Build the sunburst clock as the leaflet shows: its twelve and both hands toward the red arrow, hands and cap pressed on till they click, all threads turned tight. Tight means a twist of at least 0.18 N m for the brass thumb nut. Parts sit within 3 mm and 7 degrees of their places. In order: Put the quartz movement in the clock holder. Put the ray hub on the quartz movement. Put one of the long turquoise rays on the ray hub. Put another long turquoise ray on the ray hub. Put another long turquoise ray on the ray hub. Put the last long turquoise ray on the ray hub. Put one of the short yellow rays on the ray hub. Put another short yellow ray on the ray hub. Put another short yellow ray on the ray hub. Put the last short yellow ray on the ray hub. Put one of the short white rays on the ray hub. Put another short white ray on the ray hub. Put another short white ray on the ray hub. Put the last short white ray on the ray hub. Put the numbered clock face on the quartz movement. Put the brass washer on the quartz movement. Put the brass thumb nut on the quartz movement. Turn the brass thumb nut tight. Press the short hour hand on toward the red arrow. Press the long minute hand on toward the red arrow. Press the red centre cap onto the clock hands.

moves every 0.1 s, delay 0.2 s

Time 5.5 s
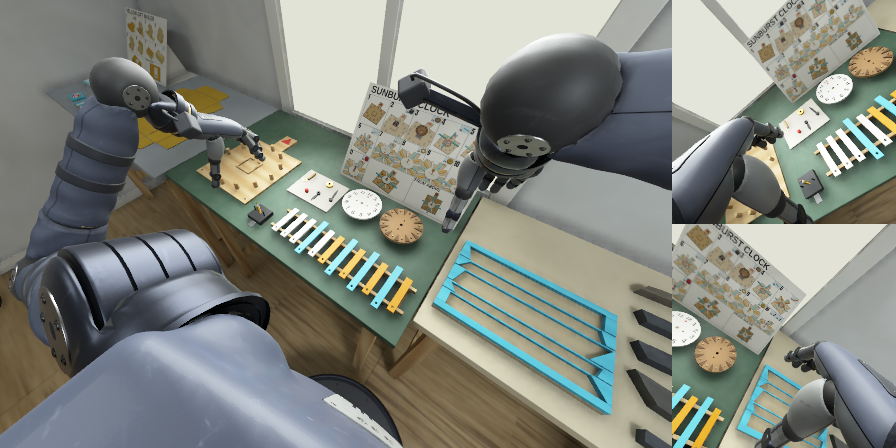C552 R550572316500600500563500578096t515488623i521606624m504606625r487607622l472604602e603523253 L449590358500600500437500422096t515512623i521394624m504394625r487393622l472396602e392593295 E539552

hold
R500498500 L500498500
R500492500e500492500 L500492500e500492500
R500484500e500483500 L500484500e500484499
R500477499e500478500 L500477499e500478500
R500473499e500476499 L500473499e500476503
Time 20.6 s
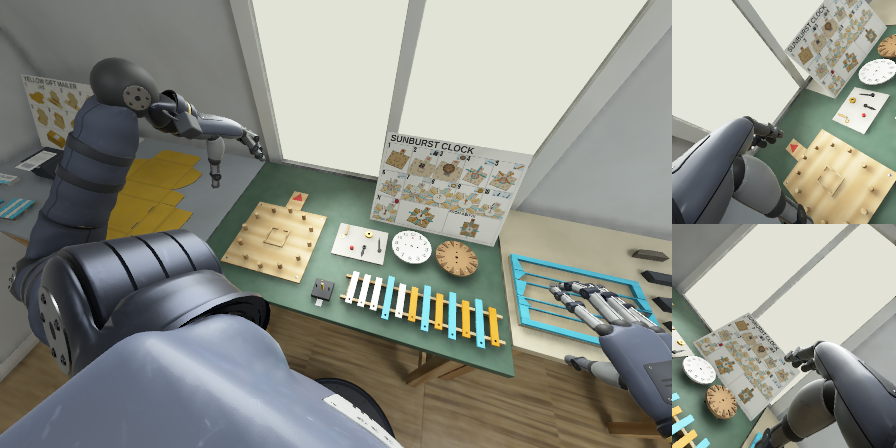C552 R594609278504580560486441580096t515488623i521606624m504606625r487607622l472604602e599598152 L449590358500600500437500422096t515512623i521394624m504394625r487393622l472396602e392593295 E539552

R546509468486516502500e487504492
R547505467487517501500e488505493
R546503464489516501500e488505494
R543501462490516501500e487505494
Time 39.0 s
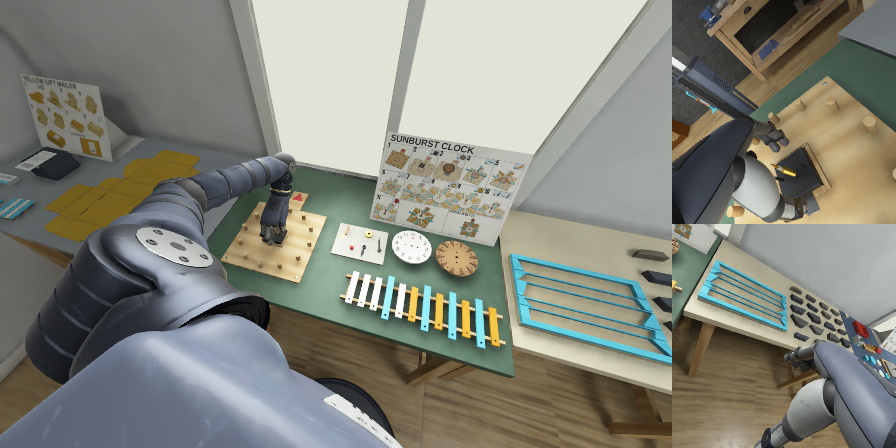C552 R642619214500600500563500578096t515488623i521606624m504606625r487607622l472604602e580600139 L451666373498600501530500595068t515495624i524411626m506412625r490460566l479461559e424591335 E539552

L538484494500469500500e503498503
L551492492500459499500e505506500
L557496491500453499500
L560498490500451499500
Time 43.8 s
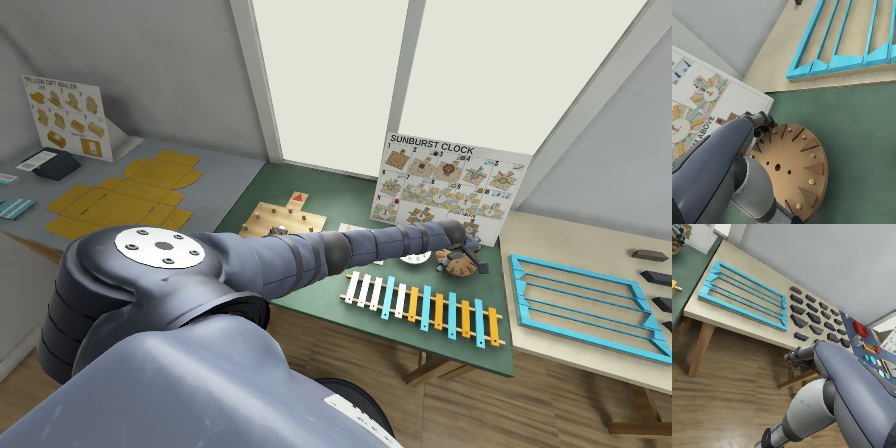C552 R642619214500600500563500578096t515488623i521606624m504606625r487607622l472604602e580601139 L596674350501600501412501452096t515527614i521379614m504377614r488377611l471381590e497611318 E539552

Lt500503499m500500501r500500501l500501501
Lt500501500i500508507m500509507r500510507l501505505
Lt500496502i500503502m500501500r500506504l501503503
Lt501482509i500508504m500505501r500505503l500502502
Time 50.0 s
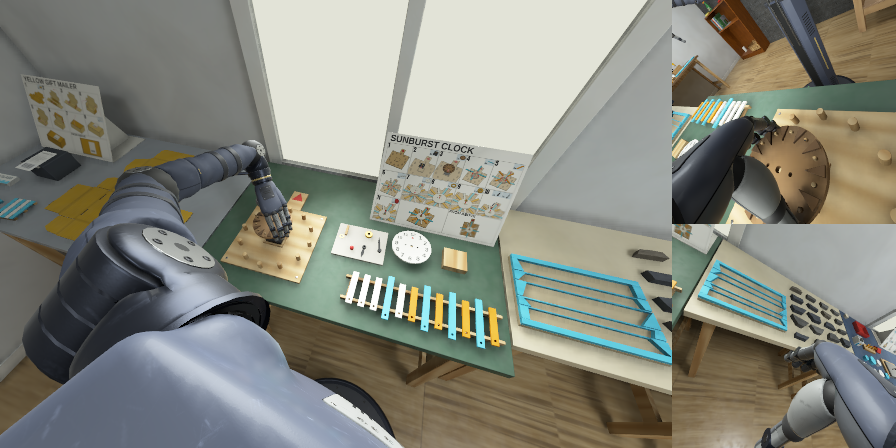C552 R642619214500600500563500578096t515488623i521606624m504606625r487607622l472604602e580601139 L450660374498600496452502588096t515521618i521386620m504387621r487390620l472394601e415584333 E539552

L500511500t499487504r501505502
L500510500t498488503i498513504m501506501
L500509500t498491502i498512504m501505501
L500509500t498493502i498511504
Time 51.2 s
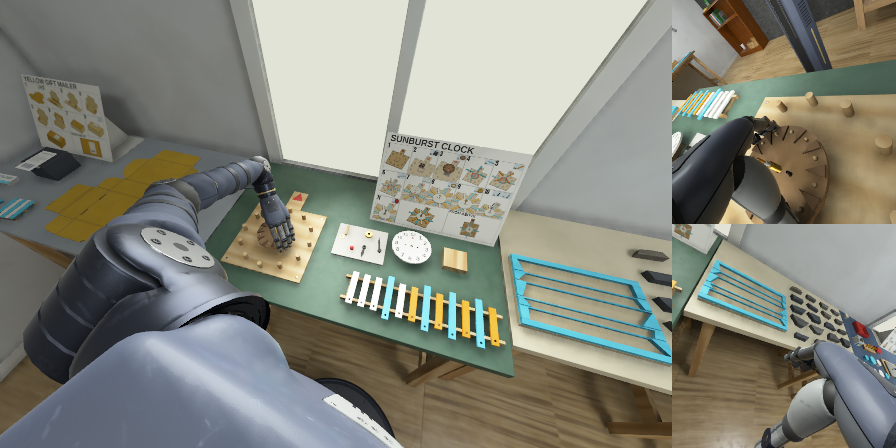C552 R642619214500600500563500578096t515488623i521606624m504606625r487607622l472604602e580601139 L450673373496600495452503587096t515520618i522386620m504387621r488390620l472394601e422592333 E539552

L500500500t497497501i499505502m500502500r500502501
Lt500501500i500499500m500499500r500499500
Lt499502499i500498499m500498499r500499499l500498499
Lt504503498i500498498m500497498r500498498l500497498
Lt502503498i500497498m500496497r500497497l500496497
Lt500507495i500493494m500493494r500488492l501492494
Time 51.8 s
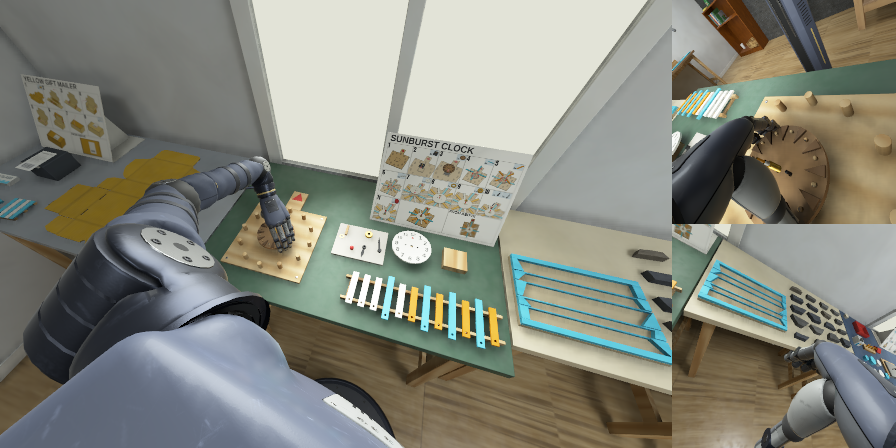C552 R642619214500600500563500578096t515488623i521606624m504606625r487607622l472604602e580601139 L450673373496600495452502587096t515522618i522383619m504386621r487389620l472394601e422592333 E539552

Lt496506496i500495496r500490494l500489490
Lt498503497i499497497m500496497r500492495
Lm500498499l499494494
Lt501499500
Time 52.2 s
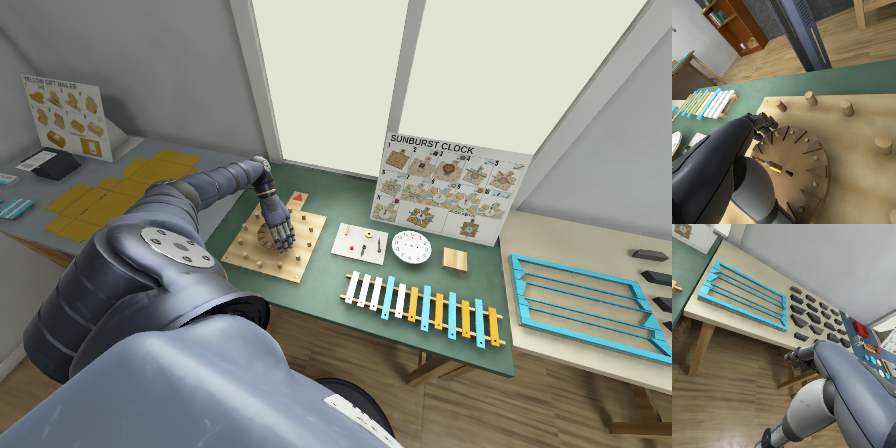C552 R642619214500600500563500578096t515488623i521606624m504606625r487607622l472604602e580601139 L450673374496600495452502587096t515529613i522378614m504379615r487379613l472387596e422592333 E539552

hold
hold
L500491500
L500482500
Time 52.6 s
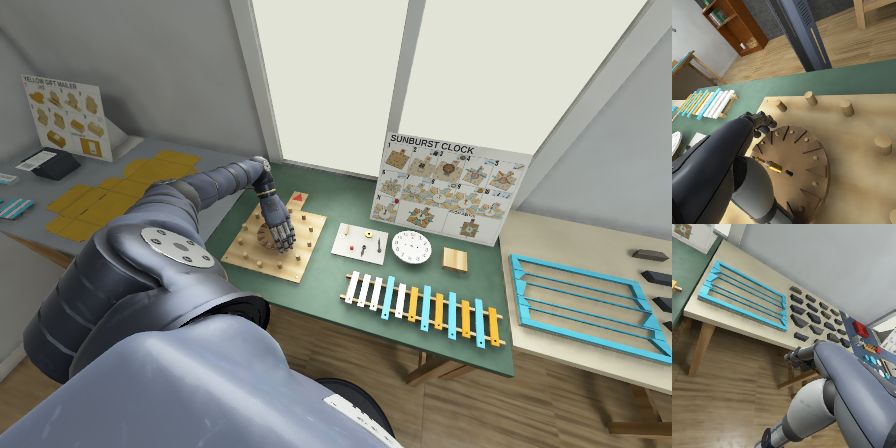C552 R642619214500600500563500578096t515488623i521606624m504606625r487607622l472604602e580601139 L450673374496600495452502587096t515529613i521378613m504377614r487377611l472384593e422592333 E539552

L500474500
L500472500
L500475500
L500482500
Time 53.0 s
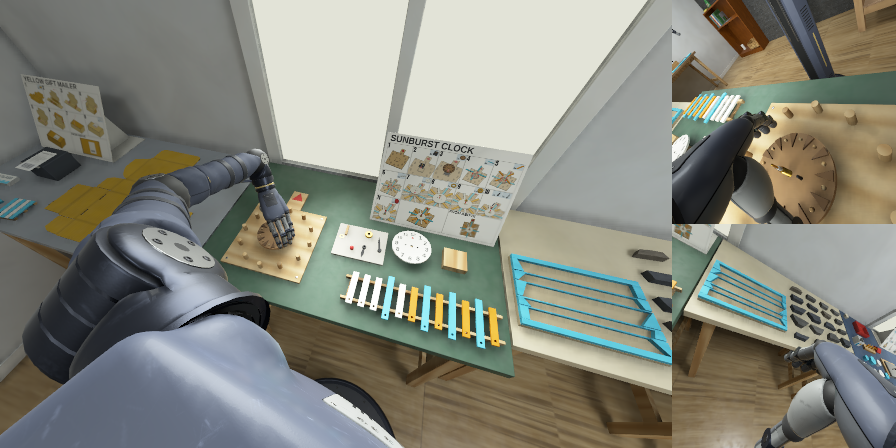C552 R642619214500600500563500578096t515488623i521606624m504606625r487607622l472604602e580601139 L450665374496600496452502587096t515529613i521378613m504377614r487377611l472383593e418588333 E539552

L500491500
hold
L500500500
hold
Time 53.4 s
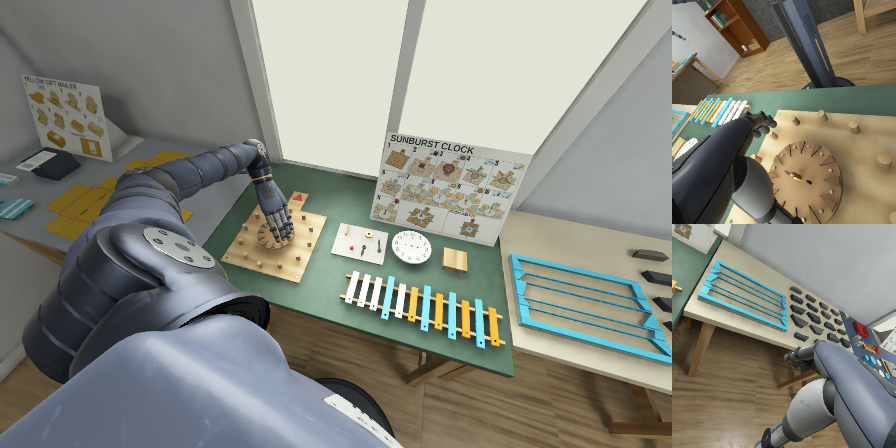C552 R642619214500600500563500578096t515488623i521606624m504606625r487607622l472604602e580601139 L450658374496600495451502587096t515529613i521378613m504377614r487377611l472383593e415584333 E539552

hold
Lt500499502i501502502m500501501r500502500
Lt500494505i502507506m501505504r500524506l500504504
Lt501489508i502513509m502510508r500563495l502538514
Lt502487508i502513508m502514509r502576470l506570497
Lt501489506i501511506m501512507r503555452l507570465
Lt499493503r502523464l504540455
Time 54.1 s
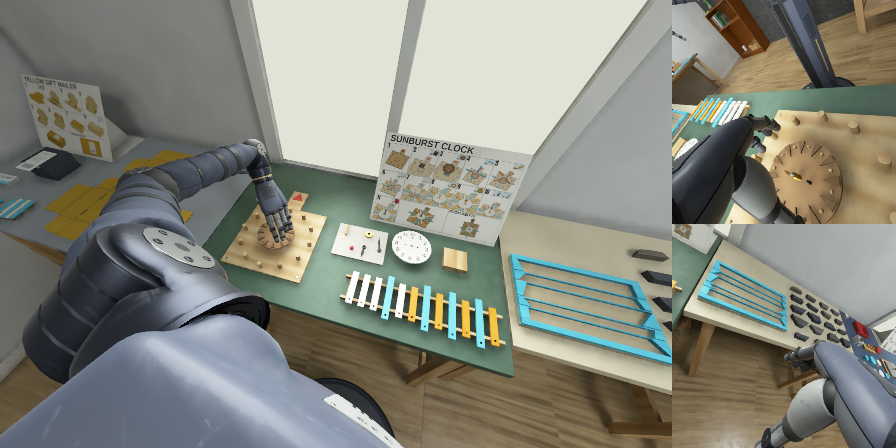C552 R642619214500600500563500578096t515488623i521606624m504606625r487607622l472604602e580601139 L450658374496600495452502587096t515521619i523386620m505384620r487421614l473405605e415584333 E539552

Lr501504484l502509469
Ll501500492
L501498499t500494501i500507501m500504500r500500495l501499496
L504492497500499500500t500487501i500514501m500512500
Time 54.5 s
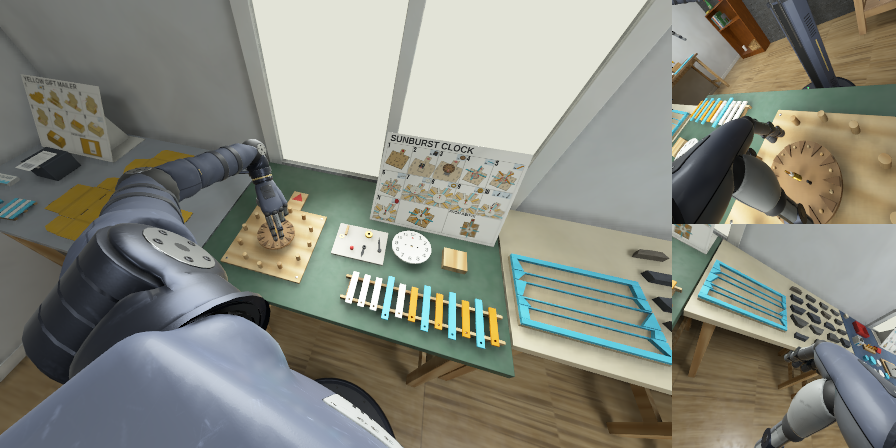C552 R642619214500600500563500578096t515488623i521606624m504606625r487607622l472604602e580601139 L450658374496600495451502587096t515512623i524394624m506394625r490460571l479461562e415584333 E539552

L511485494500498500500t500486501i500514500m500512500
L529487486501496500500t500489501i500511500m500512500
L546492477501493500500i500512500m500512500e495495499
L555497472500491499500i500513500m500512500
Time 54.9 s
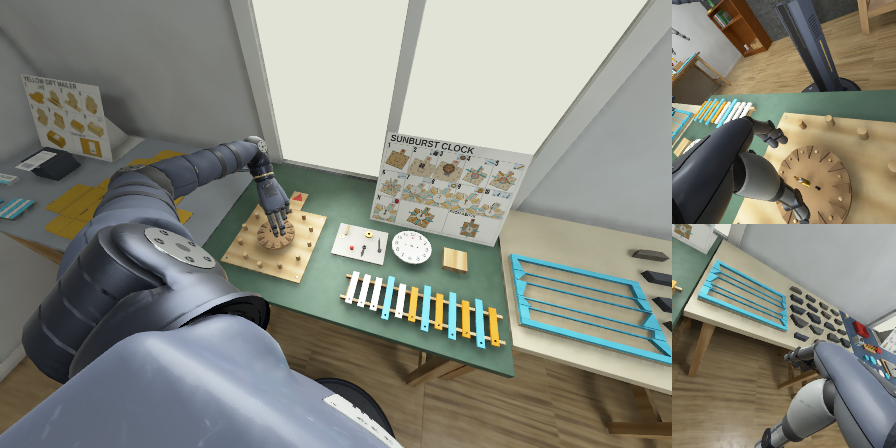C552 R642619214500600500563500578096t515488623i521606624m504606625r487607622l472604602e580601139 L453654372496600495450502586079t515501624i523409625m506405625r490460567l479461559e414583332 E539552

L557498472500491499500t500499498i500512500m500512500
L557499471500491499500t500493499i500512500m500512500
L558499471501491498500t500490500i500512500m500512500
L558500471501491498500t500489500i500511500m501512500
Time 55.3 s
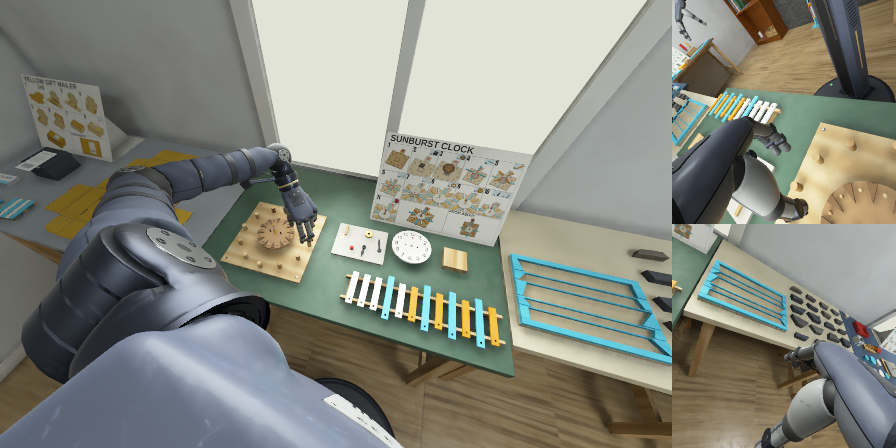C552 R642619214500600500563500578096t515488623i521606624m504606625r487607622l472604602e579600139 L476653360497600496440501580059t515495625i523423625m506420625r490460567l479461559e413583332 E539552

L557500470500491499500t500489500i500505500m501510500
L557500471500491499500t500489500i500503500m500505500
L557501471500491498500t500489500m500504500
L557501471501491498500t500498500m500501500e528519503
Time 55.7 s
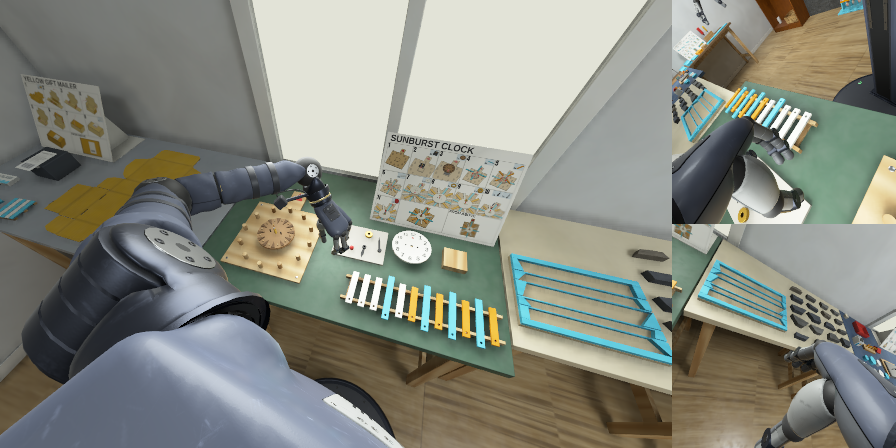C552 R642619214500600500563500578096t515488623i521606624m504606625r487607622l472604602e580600139 L501653348498600496430501571033t515482625i523435625m507434625r490460567l479461559e419590332 E539552

L557502471501492499500t501489497i499507498m500507497r500500498l500500499e532519503
L557502471500492499500t500496500i500501500m500501500r500500499l500500501
L557502471500491499500t500490498i500503499m500504499r500500499l500501500
L557502472501491498500t501482495i499507498m499507498r500500497l500500498
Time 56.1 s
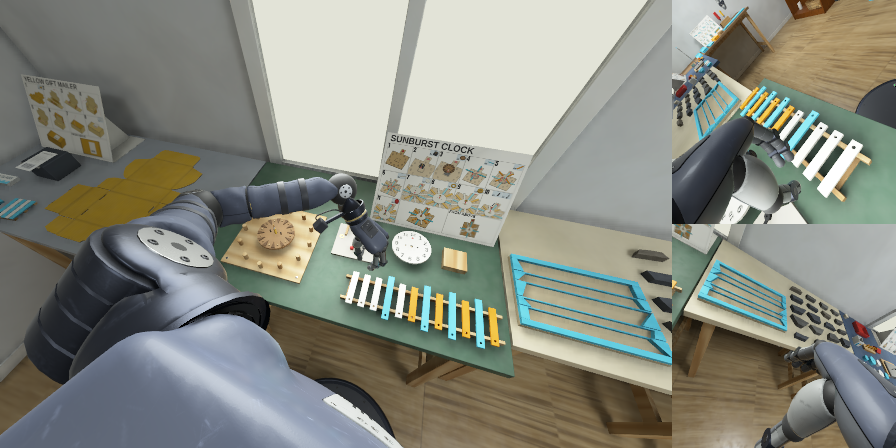C552 R642619214500600500563500578096t515488623i521606624m504606625r487607622l472604602e580601139 L525654336500600497422502562019t516472624i523439625m506438624r490460566l479461559e431599334 E539552

L557502471501491498500t500499500i500499500m500499500r500500501l501500500
L556503471500491499500t499505502i501495501m500495501r500500501l500500501
L556504471500491499500i501493502
L557505471500491499500m500497501
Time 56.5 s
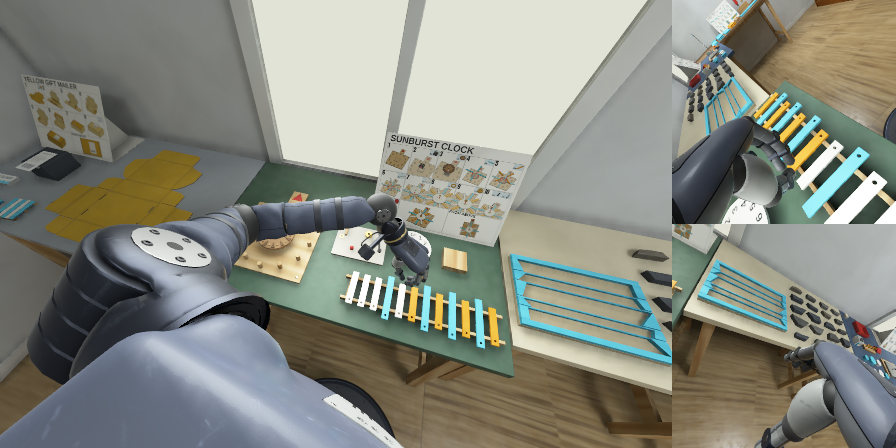C552 R642619214500600500563500578096t515488623i521606624m504606625r487607622l472604602e579601139 L550655323502600498414503551006t516462622i523441624m506441624r490460565l479461558e449608332 E539552

L557505471501492498500t500502500
L556506472501492498500
L555508472500491499500
L551511474500492499500
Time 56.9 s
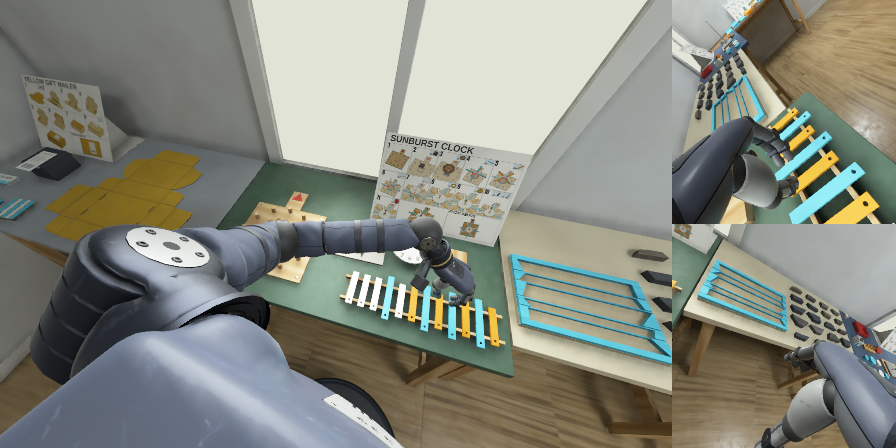C552 R641619214500600500563500578096t515488623i521606624m504606625r487607622l472604602e579601139 L574657311503600498409504540019t515470624i524436625m506436625r490460566l478461560e470614327 E539552

L544514477501493499500
L528516486501495499500
L512517494
L502512500
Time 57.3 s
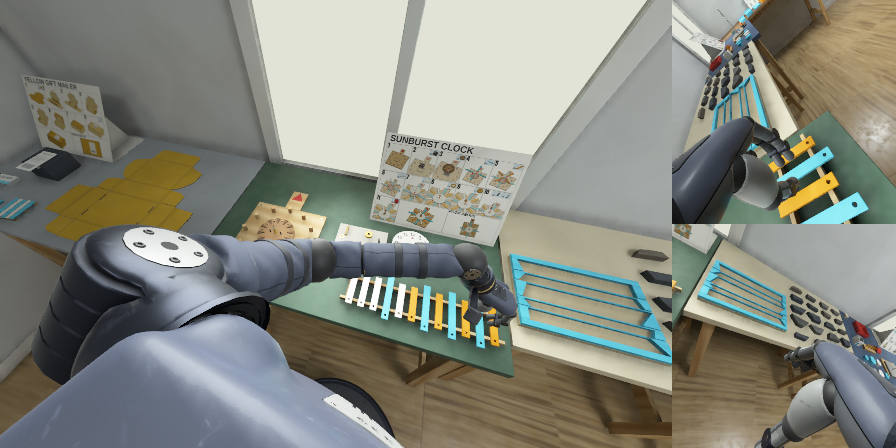C552 R641619214500600500563500578096t515488623i521606624m504606625r487607622l472604602e579601139 L595662300504600498405505530020t515470624i524436625m506436625r490460566l478461560e489616317 E539552

L499505501
hold
hold
L499509501
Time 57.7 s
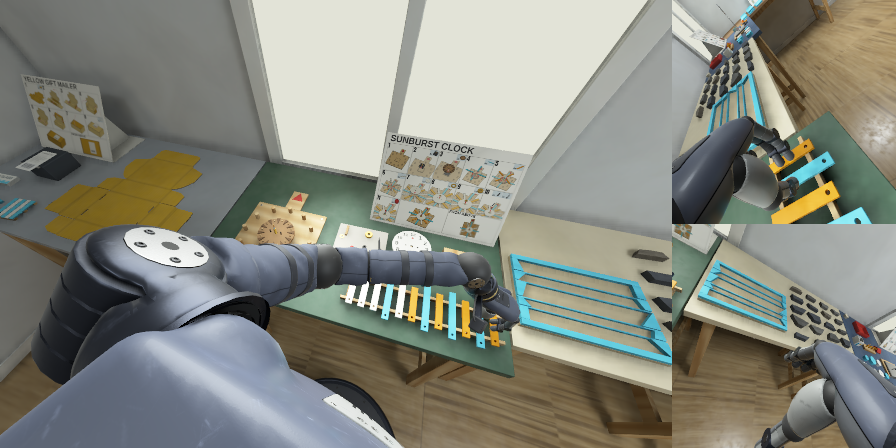C552 R642619214500600500563500578096t515488623i521606624m504606625r487607622l472604602e580601139 L596666300505600499404505529020t515470624i524436625m506436625r490460566l478461560e493617313 E539552

L499518502
L500519501
L501514500
L501507500
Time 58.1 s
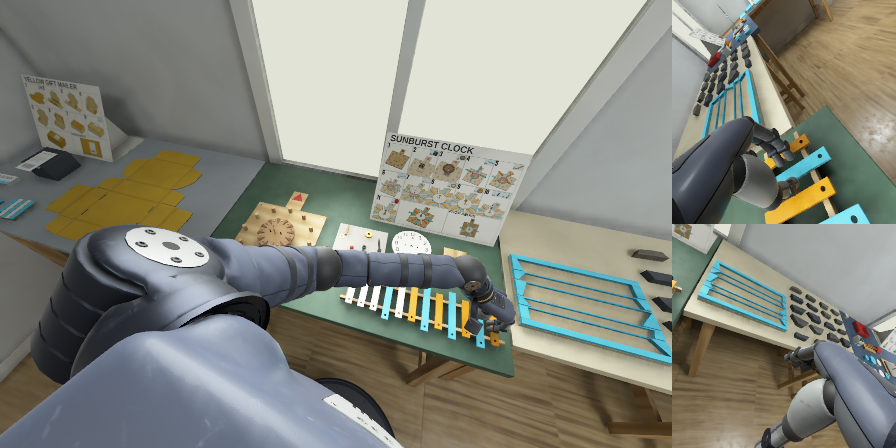C552 R642619214500600500563500578096t515488623i521606624m504606625r487607622l472604602e579601139 L596671300505600499404505529020t515470624i524436625m506436625r490460566l478461560e492618313 E539552

L500503500
hold
hold
Lt500496500i500505500m500505500
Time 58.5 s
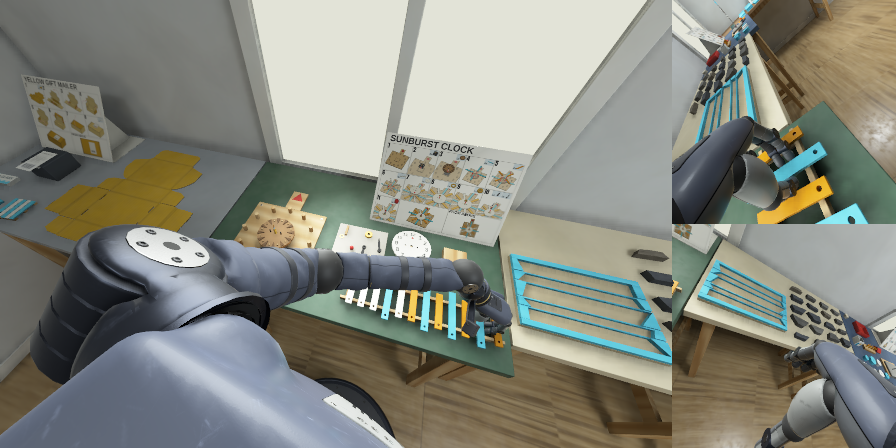C552 R642619214500600500563500578096t515488623i521606624m504606625r487607622l472604602e579601139 L596673300505600499404505529020t515470624i524436625m506436625r490460566l478461560e493618311 E539552

hold
Lt500496500i500506500m500505500
Lt500498499i500501499m500500499
Lt501493498i499503499m500502499r500500498l501500499
Lt501490497i499503498m500503498r500500497l501500497
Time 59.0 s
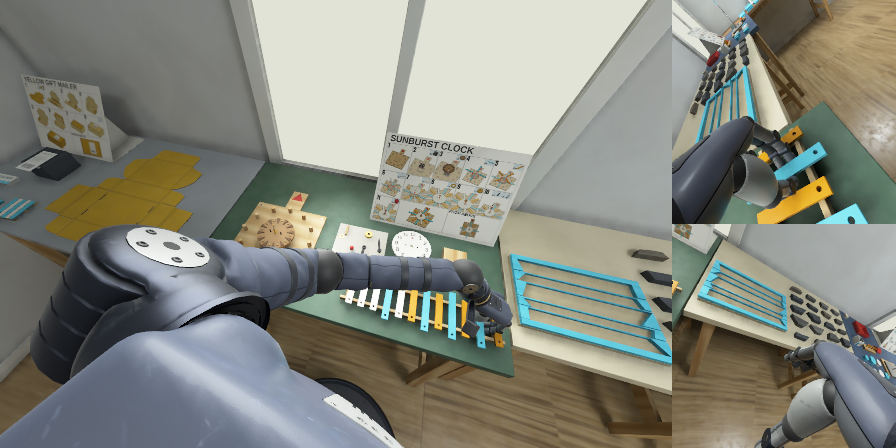C552 R642619214500600500563500578096t515488623i521606624m504606625r487607622l472604602e579601139 L596673300505600499404505529015t515469625i524439626m506439626r490460566l478461560e493618311 E539552

Lt501491498i499504499
Lr500500497l501500497
Li500505499r500500497l501499497
hold
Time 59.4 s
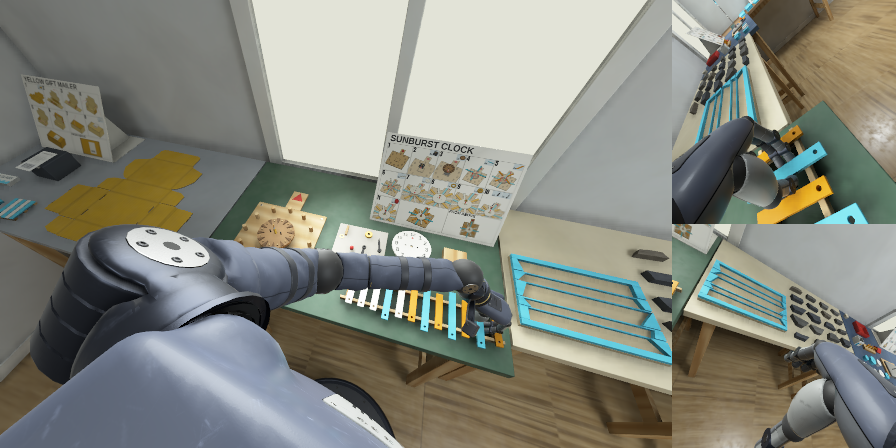C552 R642619214500600500563500578096t515488623i521606624m504606625r487607622l472604602e579601139 L596673300505600499404505529014t515468624i523439625m506439625r490460564l479461557e493618311 E539552

Lr500500497l500500498
L499494500r500499497l500500498
L496483501
L483478506500498500500
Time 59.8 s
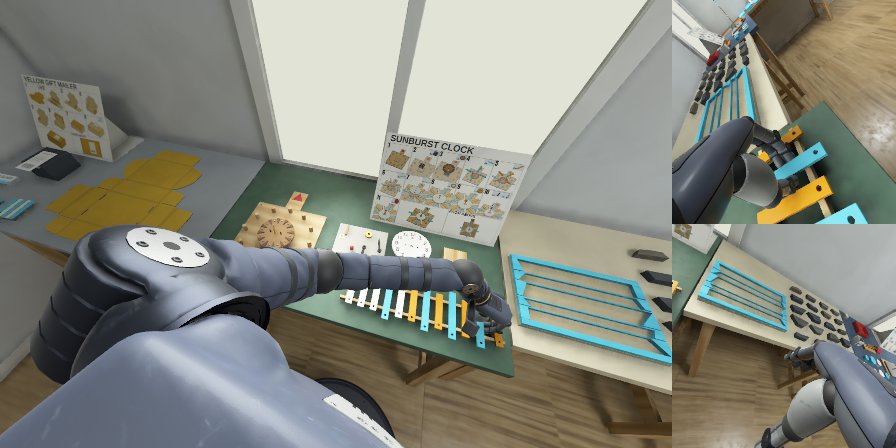C552 R642619214500600500563500578096t515488623i521606624m504606625r487607622l472604602e579601139 L596673300505600499404505529014t515468624i524439626m506439625r490460561l479460554e493618311 E539552

L463480513500495501500r500499498l500499498
L447486518499493501500
L441490520499491501500
L439493520500490502500r500499499l500499499
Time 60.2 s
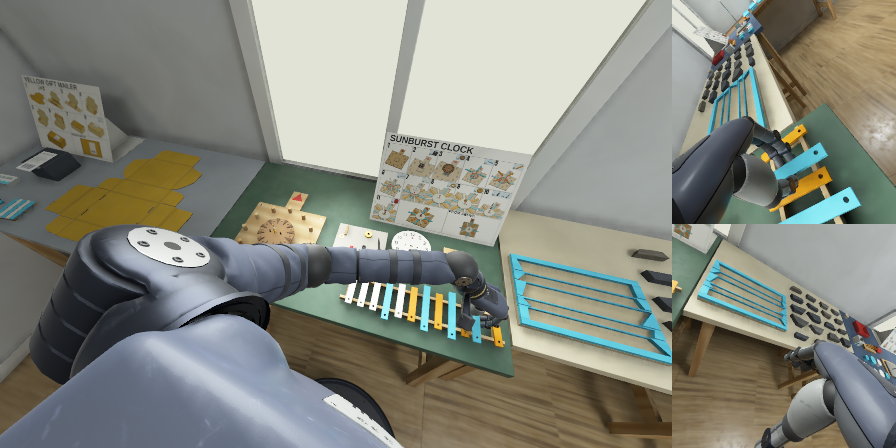C552 R641619214500600500563500578096t515488623i521606624m504606625r487607622l472604602e579601139 L589666303505600499403505526014t515468624i524439626m507439625r490459558l479460553e484619316 E539552

L439495520500488502500
L440496520500486502500
L439497520499483502500
L438497520499480502500
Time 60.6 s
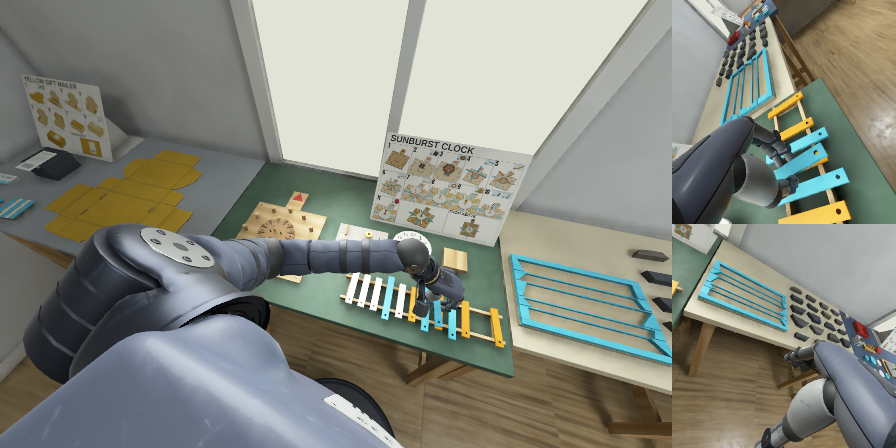C552 R642619214500600500563500578096t515488623i521606624m504606625r487607622l472604602e579601139 L564662311504600500401504511014t515468624i524439626m507439625r490458556l478459551e459620320 E539552

L438498521500477502500
L439498521500474502500
L440499520500470502500
L439499520500466502500
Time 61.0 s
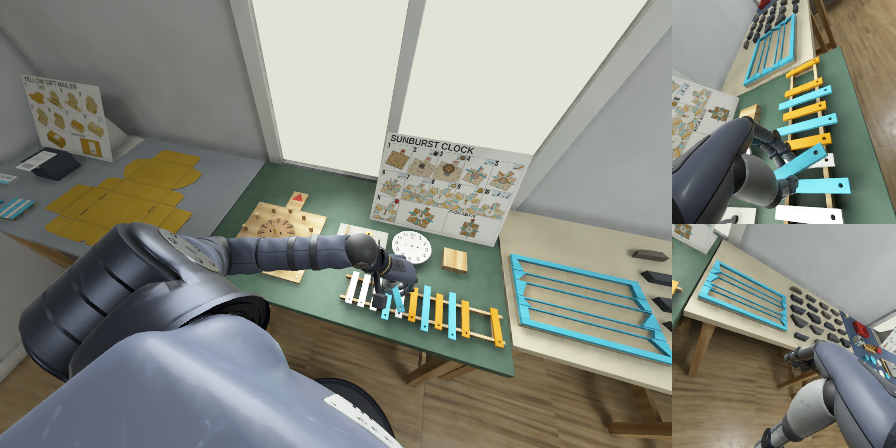C552 R642619214500600500563500578096t515488623i521606624m504606625r487607622l472604602e580601139 L538660320502600500402502482014t515468624i524439626m507439625r490458556l478458551e433616317 E539552

L439500520500462502500
L439500520501459502500e464487472
L440500520501455502500
L441500520501453502500
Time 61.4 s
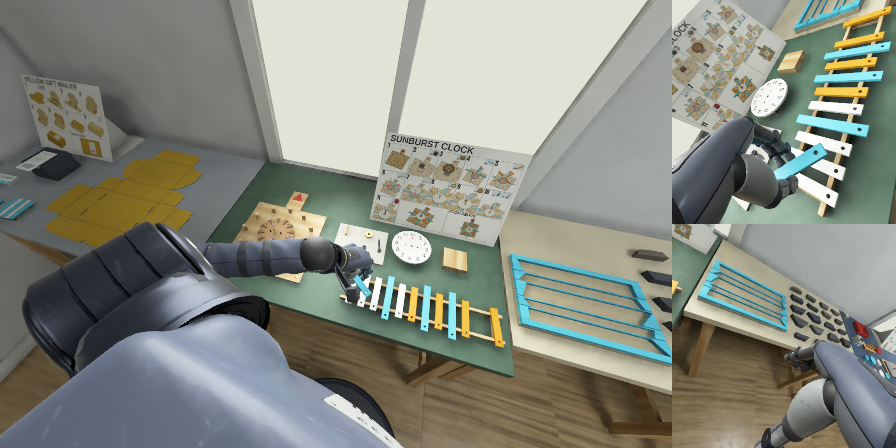C552 R642619214500600500563500578096t515488623i521606624m504606625r487607622l472604602e579601139 L512660329500600500421500439014t515468624i524439626m507439625r490458556l478458551e412610308 E539552

L444501519501452502500
L446502518502452502500
L448502517502452502500e506517470
L450502517501452502500e513519476
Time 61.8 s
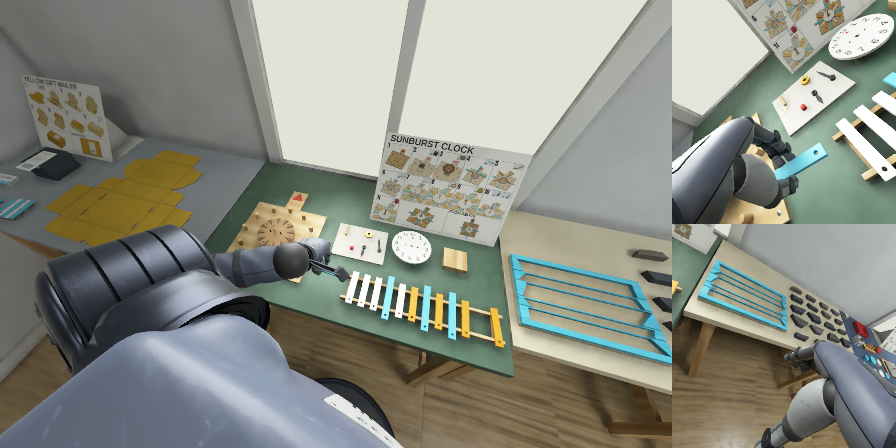C552 R642619214500600500563500578096t515488623i521606624m504606625r487607622l472604602e580601139 L488659337499600500476500403014t515468624i524439626m507439625r490458556l478458551e403608294 E539552

L452503516501452502500e519522480
L453504515501452502500e523523484
L454504515502452501500e526523490
L456504514502454501500e527521496
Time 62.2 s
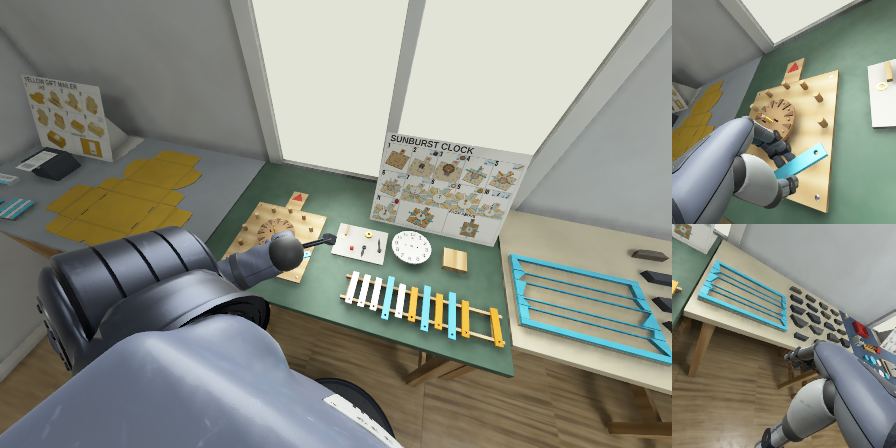C552 R642619214500600500563500578096t515488623i521606624m504606625r487607622l472604602e580601139 L467659344498600501543502410014t515468624i524439626m507439625r490458556l478458551e407616283 E539552

L460505512501457501500e527518501
L470509509501467501500e522513503
L484515505500482501500
L494515501500493501500
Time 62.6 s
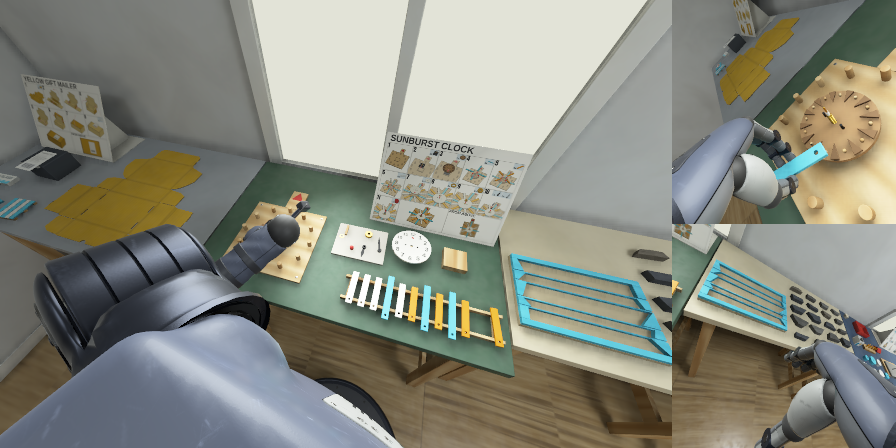C552 R642619214500600500563500578096t515488623i521606624m504606625r487607622l472604602e579600139 L448660350496600502589504455014t515468624i524439626m507439625r490458556l478458551e417624280 E539552

Lt502491498r499499499
hold
hold
hold
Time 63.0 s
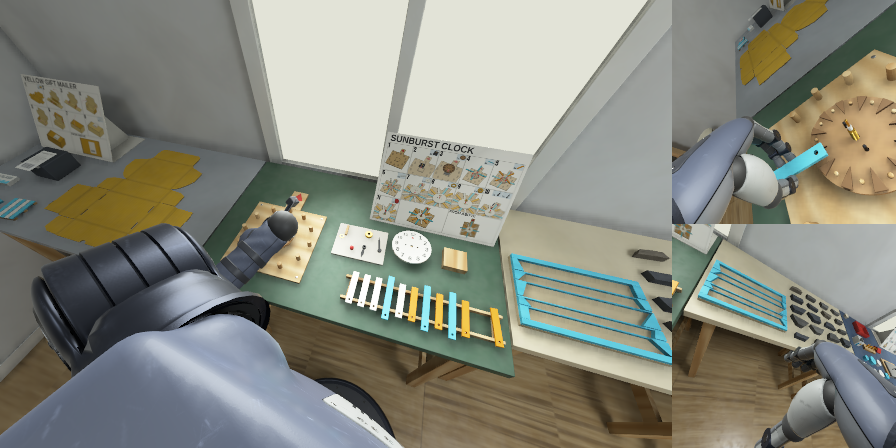C552 R642619214500600500563500578096t515488623i521606624m504606625r487607622l472604602e580601139 L444665351495600502596505471014t515468624i524439626m507439625r490458556l478458551e421626280 E539552

L501505500500499500500
L502508499500498500500
L501509499500498500500
L500507499
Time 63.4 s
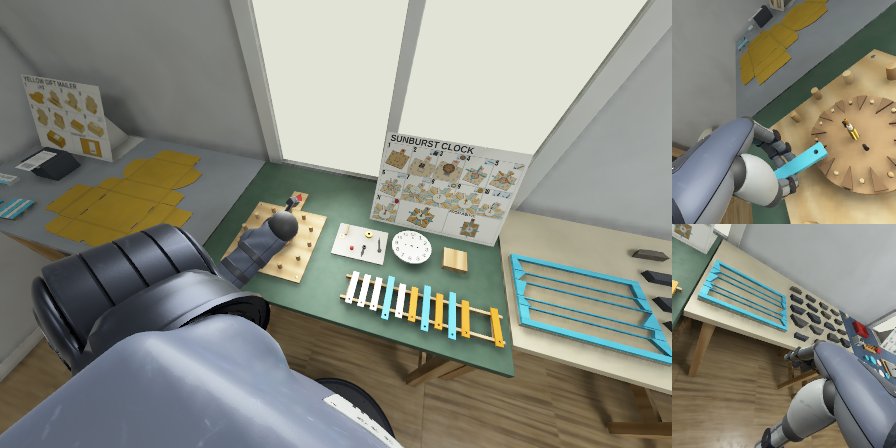C552 R642619214500600500563500578096t515488623i521606624m504606625r487607622l472604602e580600139 L444666351495600502596505472014t516468624i524439626m507439625r490457556l478458551e421626280 E539552

L500504500
L500502500
hold
hold
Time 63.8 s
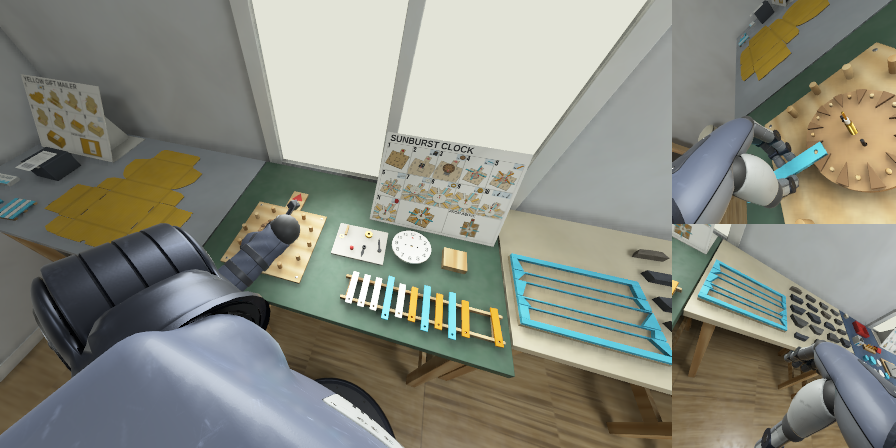C552 R642619214500600500563500578096t515488623i521606624m504606625r487607622l472604602e579600139 L444668351495600502596505473014t516468624i524439626m507439625r490457556l478458551e422627279 E539552

Lt501496499i499503499m500502500
Lt500501500i500501500m500501500
Lt500502500i500498500m500498500
Lt500503500i500497500m500497500
Lt500503500i500496500m500495500
Lt500503500i500496500m500497500
Li500497500m500498500r500502504l500501504
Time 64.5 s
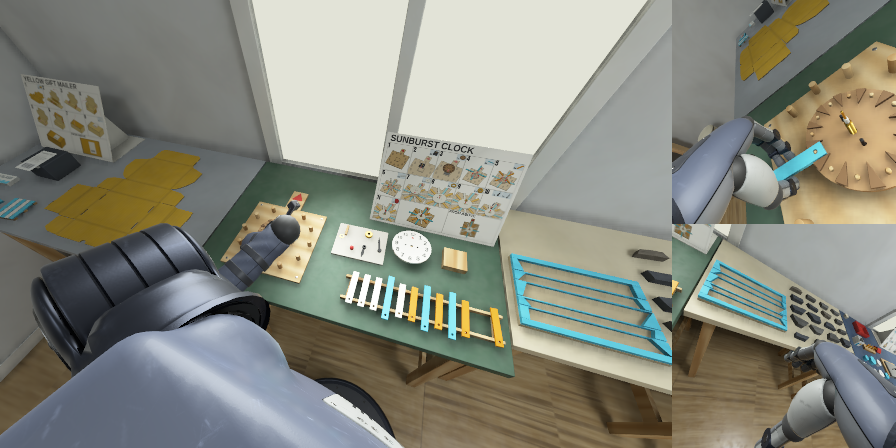C552 R642619214500600500563500578096t515488623i521606624m504606625r487607622l472604602e580600139 L444669351495600502596505473019t515471624i524437626m507437625r490457556l478458551e422627279 E539552

Lr500501503l500501503
Lr500502507l501502506
Lr500501504l500500503
Ll500500503
